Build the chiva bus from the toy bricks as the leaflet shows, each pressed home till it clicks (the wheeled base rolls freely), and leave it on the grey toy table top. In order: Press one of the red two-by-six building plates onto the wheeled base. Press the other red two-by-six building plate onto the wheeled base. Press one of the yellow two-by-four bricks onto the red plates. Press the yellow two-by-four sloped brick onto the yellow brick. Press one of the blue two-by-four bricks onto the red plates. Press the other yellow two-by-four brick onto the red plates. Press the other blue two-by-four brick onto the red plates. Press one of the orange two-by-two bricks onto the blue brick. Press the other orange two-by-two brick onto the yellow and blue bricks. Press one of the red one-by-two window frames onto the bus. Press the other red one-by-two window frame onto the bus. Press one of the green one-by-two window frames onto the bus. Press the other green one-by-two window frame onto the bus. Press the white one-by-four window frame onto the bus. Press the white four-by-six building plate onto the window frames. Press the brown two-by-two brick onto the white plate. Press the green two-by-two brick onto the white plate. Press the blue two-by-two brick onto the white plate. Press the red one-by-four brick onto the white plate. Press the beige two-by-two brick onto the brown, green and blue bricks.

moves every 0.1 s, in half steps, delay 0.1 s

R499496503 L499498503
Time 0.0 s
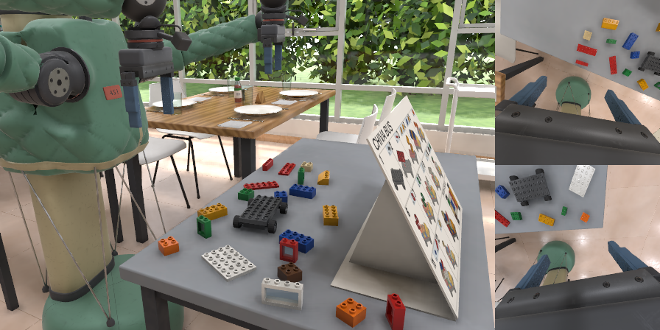C519 R455539433500600500470500404110e336474390 L519529549500600500470500405110e519492674

B503500500
B511500500
B520500500
R503500501 B526500500
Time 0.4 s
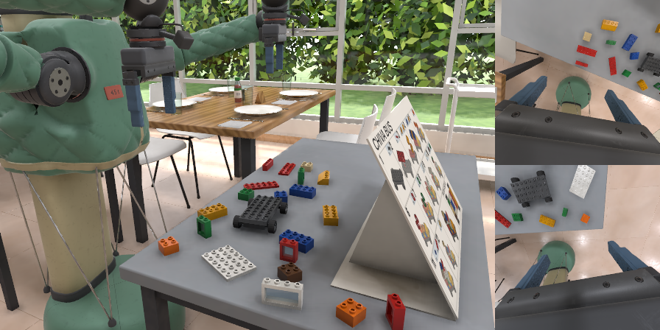C519 R457538433500600500470500404110e338474390 L521528549500600500470500405110e521492674

B526500500
B520500501
B512500501
hold
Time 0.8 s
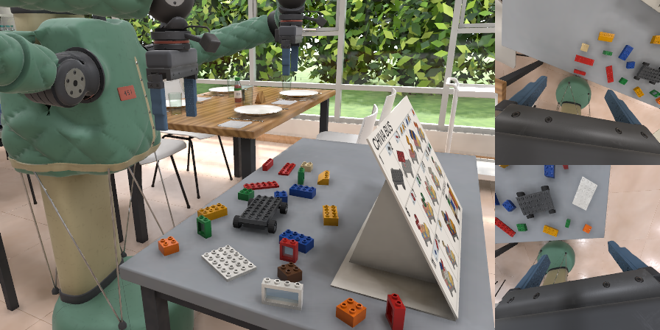C519 R468539429499600500471500404110e348474387 L532530546499600501471500404110e530492671

hold
hold
hold
hold
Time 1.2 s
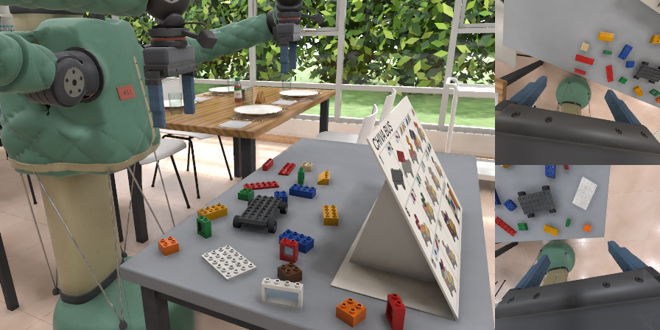C519 R467538430500600500471500404110e348474386 L531528546500600500470500404110e531491671

hold
hold
hold
R504504514500504500497 L510494507
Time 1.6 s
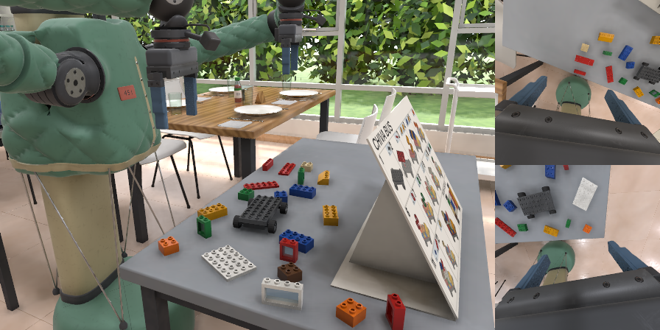C519 R467539430500600500471500404110e349474386 L531529546500600500470500404110e531492671

R511516526500510500500 L525492511
R520526539500516500500 L543488518
R525534552500520500500 L555486521
R531544565500526500500 L569484526
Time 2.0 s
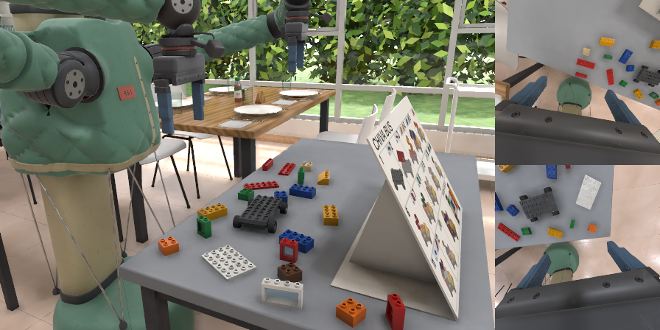C519 R470543435500600500463500407107e353469388 L538527548500600500470500404110e530492672

R539552577500530500500 L582486531e499510512
R540556581499532498500 L587490533e499506507
R541558582499534498500 L590494534
R541558582501534497500 L589502533
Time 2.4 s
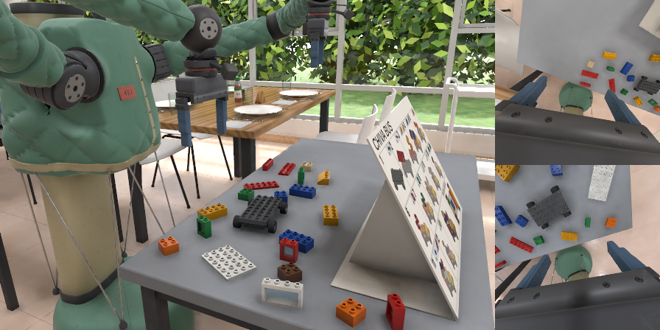C519 R478554450500600499444499417107e371455394 L555525554499600500470500404110e529494675

R540556581502532499500 L586508532499500498500
R541556582502532499500e634484536 L577510529
R540556581500532500500e629528510 L562508525
R542558580499534498500e626566492 L545506517
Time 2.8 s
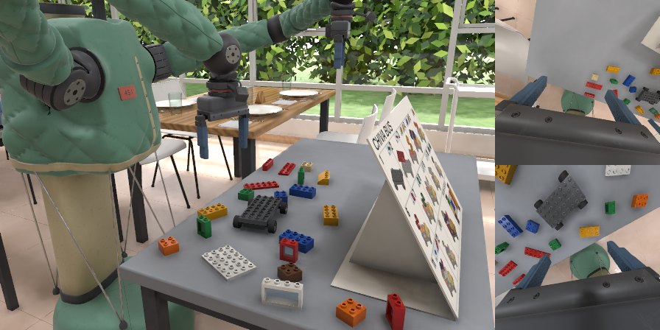C519 R487567467499600500426499432107e396446402 L572528560499600500470500404110e530497676

R542558580501534497500e625564501 L531506510
R542558580501534497500e625556515 L513504505
R543556582501534497500e627548529
R541558582501534497500e625544541
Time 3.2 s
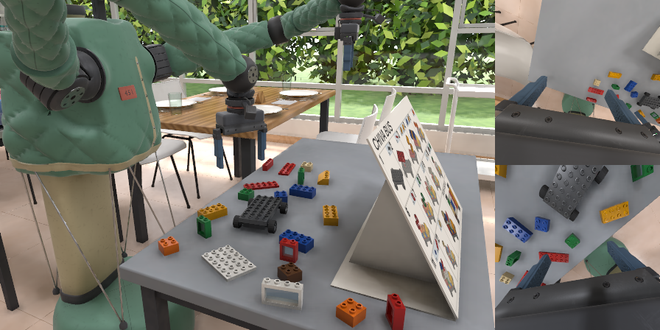C519 R496579483499600499412499452107e420456404 L578529562500600500470500404110e530498677

R542556580501532497500e617556536
R538550571502528499500e603558535 L498496501
R530540557502524499500e581548530
R521530543501520497500e562546521
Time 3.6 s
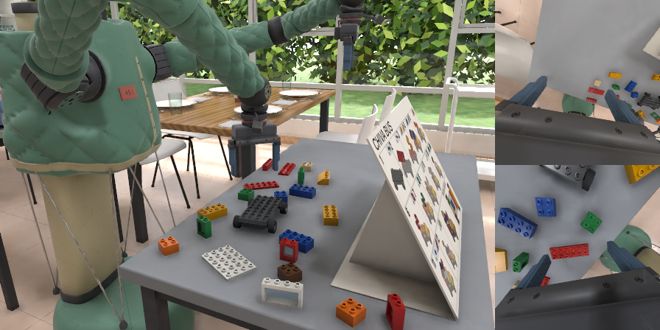C519 R504591498499600500404499472107e442465411 L578529562500600500470500404110e530498677

R513520529499514498500e544554505
R507510515
hold
R500498500
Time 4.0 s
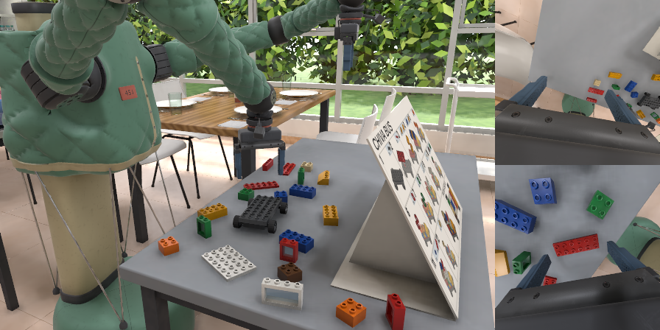C519 R507595504500600499402500480107e451472413 L578529562500600500470500404110e530498677

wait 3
R497496499 L497496499
R495494498 L495494498
hold
hold
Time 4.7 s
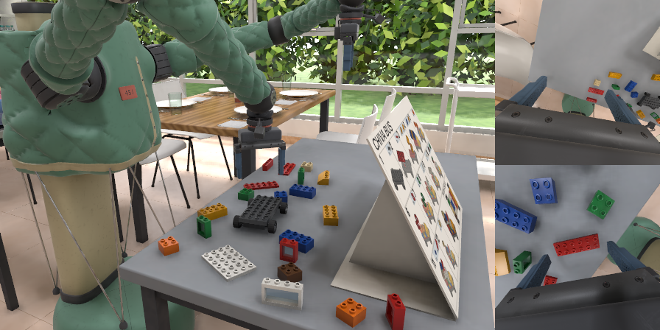C519 R507594504500600499402500480107e451472413 L578529562500600500470500404110e530498677

hold
hold
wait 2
R500504500
R502510499
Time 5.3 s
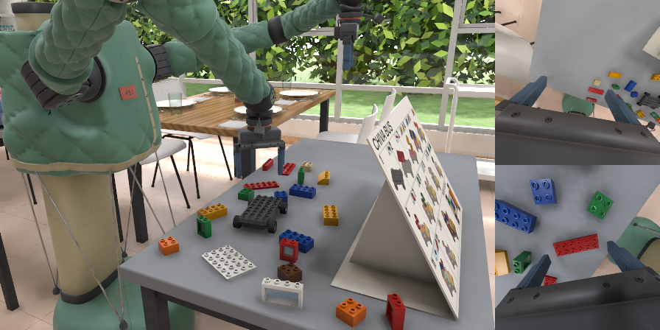C519 R507594504500600499402500480107e450472413 L578529562500600500470500404110e530498677

R504516498e514526496
R501520497500502500500e515534493
R499522498e515534495
R497518499e514528498
